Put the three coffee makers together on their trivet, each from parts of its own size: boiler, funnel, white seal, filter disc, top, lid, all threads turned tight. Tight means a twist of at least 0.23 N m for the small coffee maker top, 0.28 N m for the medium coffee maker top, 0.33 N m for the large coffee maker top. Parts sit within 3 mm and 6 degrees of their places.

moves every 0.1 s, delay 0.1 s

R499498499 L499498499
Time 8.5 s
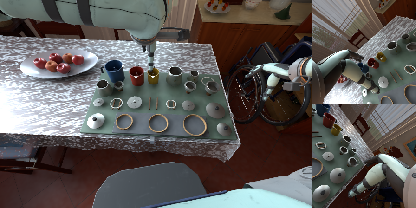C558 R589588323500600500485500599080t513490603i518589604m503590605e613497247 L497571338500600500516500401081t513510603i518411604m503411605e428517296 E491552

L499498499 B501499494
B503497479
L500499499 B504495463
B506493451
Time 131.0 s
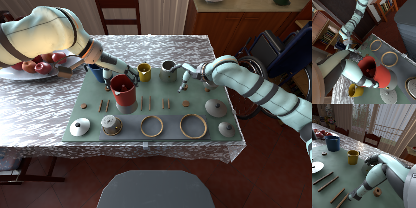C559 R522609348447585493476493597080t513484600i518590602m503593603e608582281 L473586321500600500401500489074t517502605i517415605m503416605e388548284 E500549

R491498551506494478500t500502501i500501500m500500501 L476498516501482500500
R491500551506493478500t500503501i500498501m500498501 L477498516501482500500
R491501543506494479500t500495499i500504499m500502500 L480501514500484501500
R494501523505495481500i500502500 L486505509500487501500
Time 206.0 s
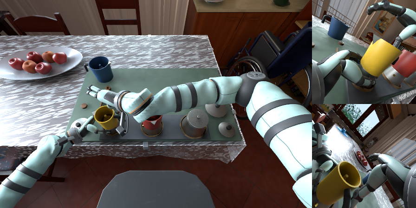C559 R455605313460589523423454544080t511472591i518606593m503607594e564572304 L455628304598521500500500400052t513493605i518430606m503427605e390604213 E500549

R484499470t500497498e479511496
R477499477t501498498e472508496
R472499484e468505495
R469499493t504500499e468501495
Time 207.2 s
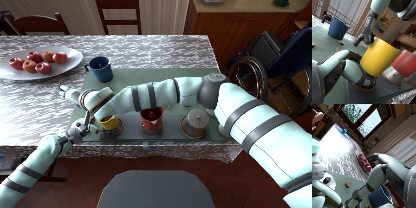C559 R430606315461590522422455544080t513469588i518606593m503607594e539570301 L455628305598521500500500400052t513493605i518430606m503427605e390604214 E500549

R513496517e511494505 Lt501468494i498519497m501514498
R509484508500499499500e507484506
R507473498499497497500t500499500i500498502m500498502e504470508
R518477484497490490500t501506506i500492506m500492506
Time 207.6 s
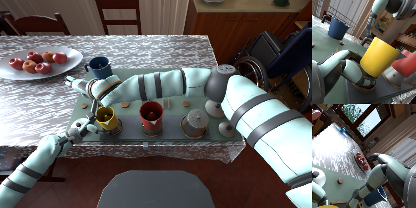C559 R434602322462590521421456544080t512470589i518606593m503607594e543566303 L455628305598521500500500400052t513494605i517430605m504427605e390604214 E500549

R532486472494483482500t501510509i500488508m500488508
R540493467493481478500t500510509i500487509m500488508
R540498467493481478500t500508506i500489507m500489506
R531507474493483481500t500506504i500494504m500495503
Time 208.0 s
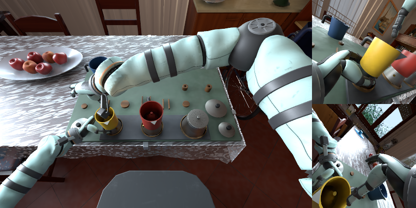C559 R448597311483598508405481525080t513479598i518594602m503594603e549542307 L455628305598521500500500400052t513494605i517430605m504427605e390604214 E500549

R521514482494487485500t500505503i500495502m500496502
R511511490496492491500t500506503i500498501
Rt500507502m500499500
Rt500512504i500495502m500497500
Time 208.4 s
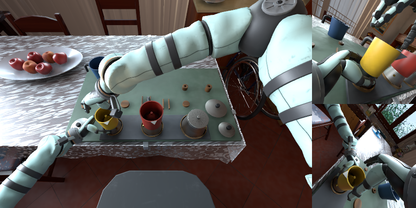C559 R456602304499600500401499511080t512485602i518589604m503589606e549533306 L455628305598521500500500400052t513494605i517430605m504427605e390604214 E500549

Rt500505502i500499501m500499500
Rt500508502i500495501m500497500
Rt500497499i500502499m500501500
hold
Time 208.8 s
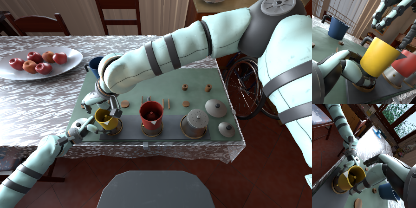C559 R456602304500600499401500510076t513496605i517583606m503587605e549533306 L455628305598521500500500400052t513494605i517430605m504427605e390604214 E500549

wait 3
R501499499
hold
hold
R502511499t500503501i500501500m500498500 L502499499
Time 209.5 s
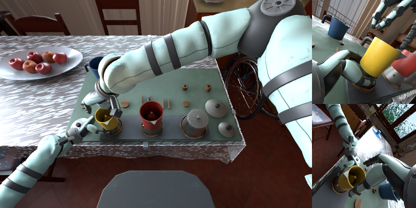C559 R456602304500600499401500510080t512491604i517584606m503588605e549533306 L455628305598521500500500400052t513494605i517430605m504427605e390604214 E500549

R503522499t500506502i500502500m500499500
R503517500t500512503i500497501m500498501
R502507500t500504500i500498500m500496500
Rt500506500m500491500
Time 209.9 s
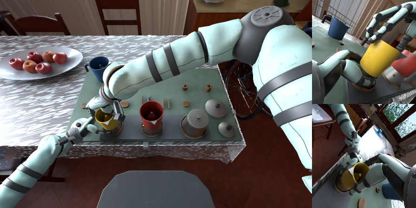C559 R457609304500600499401500510076t513496605i517584606m503587606e549537307 L455628305598521500500500400052t513494605i517430605m504427605e390604214 E500549

Rt500495499i500504499m500490499
Rt500494499m500489500
Rt500504500i501500500m500501500
R501499499t501520501i500490502m500499500
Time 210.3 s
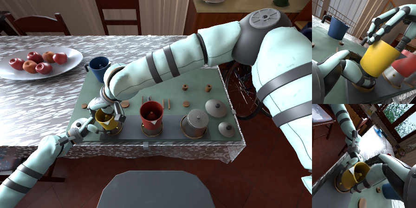C559 R457609305500600499401500510073t512496605i518585606m503577605e548538307 L456628305598521500501500400052t513494605i517430605m504427605e390604214 E500549

Rt501532499i499481503m500494500
Rt502530497i499481502m500491499
R500498499500501500500t502530496i499482501m500490499
R500499499500507500500
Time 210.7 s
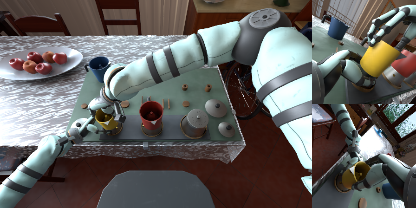C559 R457610304500600499401500510061t513504606i518580607m503577606e548538307 L455628305598521500500500400052t513494605i517430605m504427605e390604214 E500549

R501499499500514500500
R501499499500522500500i499485501
R501499499500527500500
R501498499501529500500
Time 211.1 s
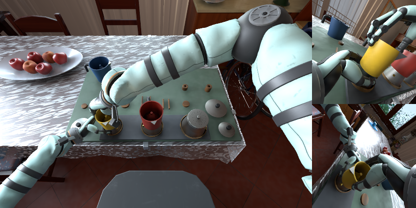C559 R457610304500600499405500530060t513504606i518578607m503577605e547536306 L455628305598521500500500400052t513494605i517430605m504427605e390604214 E500549

R500499500501529500500
R500499500500524500500
R501499499500520500500
R501499499500518500500
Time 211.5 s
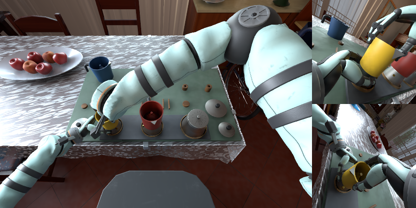C559 R457610305500600500422500562060t510505605i519578607m503577605e542536305 L455628305598521500500500400052t513493605i517430605m504427606e390604214 E500549

R501499500500516500500t508529496m500490499
R501499500500510500500
Rt511529496
hold
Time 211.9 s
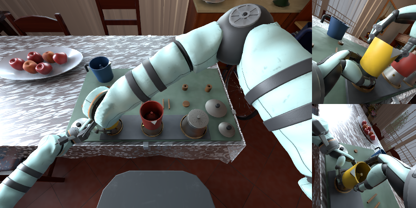C559 R457610304500600500438500579060t507505605i520578607m504577605e538535304 L456628305598521499499499400052t513493605i517430606m504427606e390604215 E500549

Rt513529496i496485500
Rt510522499i497489501m500492500 Lt501476497i500515498m500511498
Rt503508501i499497501m500497500 Lt500492500i500505500m500504500
Rt499500500i500501500m500501500 Lt500501500i500499500m500499500
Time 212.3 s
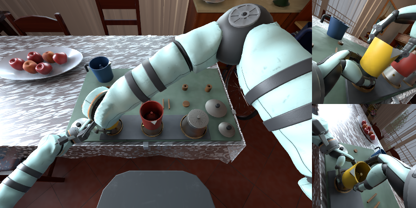C559 R457610304500600500439500579060t509505605i520578607m504577605e538535304 L455628305598521499499499400053t513494605i518430606m504427606e390604215 E500549

Rt499499500i500501500m500502500 Lt500501500i499498500m500499500
Rt500499500i500501500m500503500 Lt500501500i499498500m500498500
Lt500502500i500498500m500498500
L501498499t500506500i500495500m500495500
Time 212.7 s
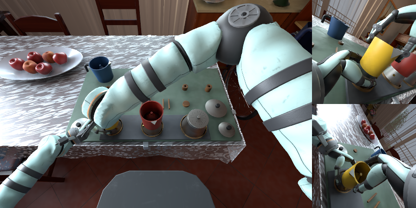C559 R457610305500600500439500580065t507502605i520581607m504579605e537535304 L456629305598521500500499400057t513496605i517427606m504424606e390604214 E500549

Lt500509500i500491500m500491500
Lt500506500i500493500m500494500
Ri500498501 Lm500499500
Rt500502501i500497501
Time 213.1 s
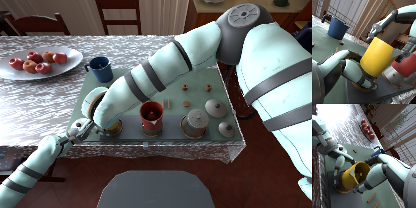C559 R457610305500600500440500580067t507501605i521582607m504580605e537535304 L456629305598521500500499400073t513504605i517419606m504417606e390604214 E500549

Lt500499500
hold
Ri499497501 Lm500500499
Rt506499500i497503499m500499500
Rt504501501i498501500m500498500
Rt501501500i500499500m500499500
Rt497501500i502499500m500501500
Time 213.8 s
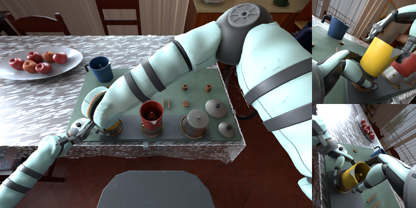C559 R457610305500600500440500580069t510500605i519583606m504579605e537535304 L456629305598521500500499400072t513503605i517419606m504418605e390604214 E500549

Rt497500500i502501500m500503500
Rt498498500i501503500m500504500
Rt499498500i501503499m500504500
Rt499498500i500502499m500503500
Ri500504499m500502500
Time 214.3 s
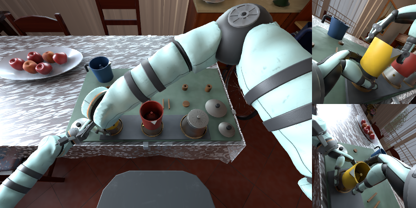C559 R457610304500600499440500580072t507498605i521584606m504582605e537535304 L456628305598521500500500400072t513503605i517419606m504418605e390604214 E500549

Ri500505498
Ri500504498
Rt502498500i499502499m500504500
R501498499t504496500i498502500
hold
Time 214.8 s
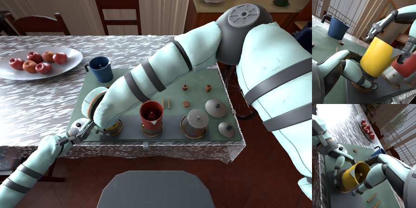C559 R457610304500600500440500580076t507496604i521585606m504584605e537535304 L456628305598521500500499400072t513503605i517419606m504418605e390604214 E500549

Rt503497500m500502500
Rt502498500
Rt502498500i499501500
Ri499501500
hold
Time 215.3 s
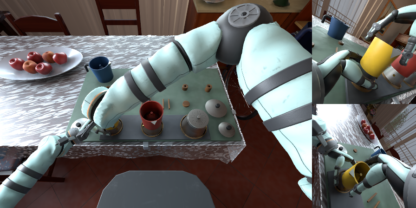C559 R457610305500600500440500580080t512491604i519587605m504589606e537535304 L456629305598521500500499400072t513503605i517419606m504418605e390604214 E500549

hold
R501487499t500494497i500505497m500505497 L490496499t500506499i501494499m500494500
R502475499499501502500t500489494i500513493m500510494 L477492499t500512496i501488496m500488498
R508470499497504509500t502485492i500514492m500515491 L469484499501501501500t500516494i500484493m500484495
R519473500495506515500t500488492i500514491 L468474500501501504500t501517491i500483490m500486493
